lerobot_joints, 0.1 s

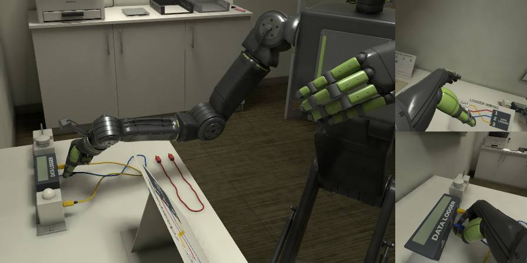R joints 21 25 22 71 -28 -81 109, 443 -644 52, 40 -29 -87, -60 -80 -1, 1, tips 19 35 124, 16 57 125, 6 45 63, -10 43 56, -22 42 51. L joints 64 22 -15 105 62 -89 56, 527 73 493, 4 -76 -64, -98 8 -17, 96, tips 15 12 123, 21 -106 124, 4 -106 125, -13 -107 122, -28 -104 102. Torso joints 446. Base. Camera 1120 249 719, -75 -49 -45, -56 83 2
{"right_j1.pos": 20.8, "right_j2.pos": 24.7, "right_j3.pos": 21.8, "right_j4.pos": 71.3, "right_j5.pos": -27.6, "right_j6.pos": -80.6, "right_j7.pos": 109.5, "right_grip.pos": 1, "right_thumb_x.pos": 18.7, "right_thumb_y.pos": 34.8, "right_thumb_z.pos": 124.0, "right_index_x.pos": 15.9, "right_index_y.pos": 56.7, "right_index_z.pos": 125.1, "right_middle_x.pos": 6.5, "right_middle_y.pos": 45.1, "right_middle_z.pos": 62.9, "right_ring_x.pos": -9.9, "right_ring_y.pos": 43.1, "right_ring_z.pos": 55.8, "right_little_x.pos": -21.9, "right_little_y.pos": 42.1, "right_little_z.pos": 50.6, "left_j1.pos": 63.9, "left_j2.pos": 21.7, "left_j3.pos": -15.2, "left_j4.pos": 104.7, "left_j5.pos": 62.0, "left_j6.pos": -88.7, "left_j7.pos": 56.3, "left_grip.pos": 100, "left_thumb_x.pos": 15.0, "left_thumb_y.pos": 12.0, "left_thumb_z.pos": 123.1, "left_index_x.pos": 21.1, "left_index_y.pos": -105.6, "left_index_z.pos": 124.2, "left_middle_x.pos": 4.0, "left_middle_y.pos": -106.2, "left_middle_z.pos": 125.3, "left_ring_x.pos": -12.6, "left_ring_y.pos": -106.9, "left_ring_z.pos": 121.5, "left_little_x.pos": -28.1, "left_little_y.pos": -104.4, "left_little_z.pos": 102.2, "t1.pos": 445.8, "forward.pos": 0.0, "left.pos": 0.0, "turn_left.pos": 0.0}

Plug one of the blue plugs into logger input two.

{"right_j1.pos": 20.9, "right_j2.pos": 24.6, "right_j3.pos": 21.7, "right_j4.pos": 71.4, "right_j5.pos": -27.8, "right_j6.pos": -80.8, "right_j7.pos": 109.5, "right_grip.pos": 0, "right_thumb_x.pos": 20.5, "right_thumb_y.pos": 54.0, "right_thumb_z.pos": 116.9, "right_index_x.pos": 18.9, "right_index_y.pos": 37.7, "right_index_z.pos": 117.1, "right_middle_x.pos": 6.4, "right_middle_y.pos": 45.1, "right_middle_z.pos": 62.9, "right_ring_x.pos": -10.1, "right_ring_y.pos": 42.8, "right_ring_z.pos": 55.8, "right_little_x.pos": -21.3, "right_little_y.pos": 41.3, "right_little_z.pos": 51.3, "left_j1.pos": 63.9, "left_j2.pos": 21.7, "left_j3.pos": -15.3, "left_j4.pos": 104.7, "left_j5.pos": 62.0, "left_j6.pos": -88.7, "left_j7.pos": 56.3, "left_grip.pos": 100, "left_thumb_x.pos": 15.0, "left_thumb_y.pos": 11.9, "left_thumb_z.pos": 123.1, "left_index_x.pos": 21.1, "left_index_y.pos": -105.6, "left_index_z.pos": 124.2, "left_middle_x.pos": 4.0, "left_middle_y.pos": -106.2, "left_middle_z.pos": 125.3, "left_ring_x.pos": -12.6, "left_ring_y.pos": -106.9, "left_ring_z.pos": 121.5, "left_little_x.pos": -28.1, "left_little_y.pos": -104.4, "left_little_z.pos": 102.2, "t1.pos": 445.8, "forward.pos": 0.0, "left.pos": 0.0, "turn_left.pos": 0.0}
